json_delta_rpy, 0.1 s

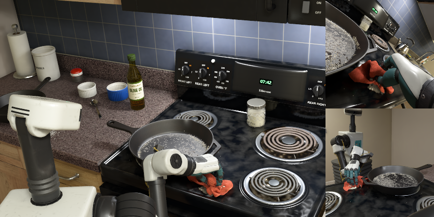R 444 -370 933, 21 -26 -94, 52 -79 33, 3, tips 16 34 125, 22 51 126, 4 53 126, -13 48 122, -27 49 110. Camera -713 -348 1801, 88 9 -46, 5 -99 -9

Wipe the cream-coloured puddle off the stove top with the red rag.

{"arm": {"position": {"x": -3.3, "y": -6.7, "z": 0.8}, "grip": 0.00}}
